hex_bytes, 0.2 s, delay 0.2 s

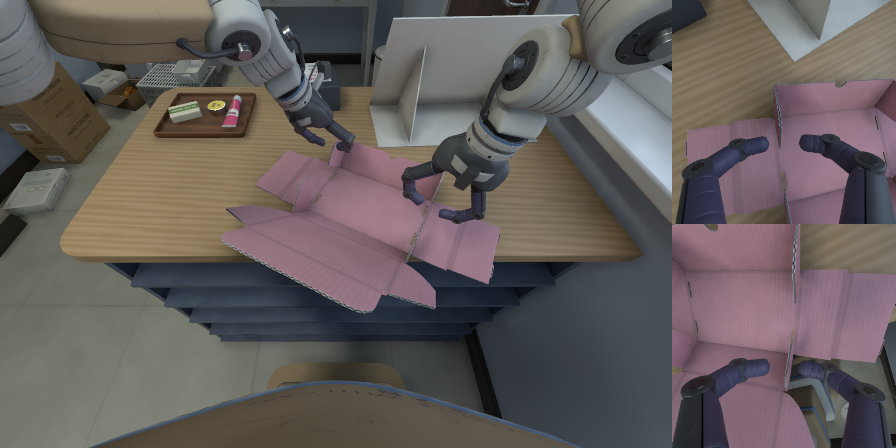R 155 352 278, -19 98 9, 87 21 -45, 29, tips 0 -23 130, 0 23 130. L -8 362 454, 37 89 28, 83 -18 -53, 31, tips 0 24 130, 0 -23 131. Base. Head 0 54. Camera 1309, 0 82 58, 100 0 0

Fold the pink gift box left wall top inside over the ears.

7E584B94780580081DD258008367F28007BC7E57827C6907800800800D418007C27E78008797DB800800800800800
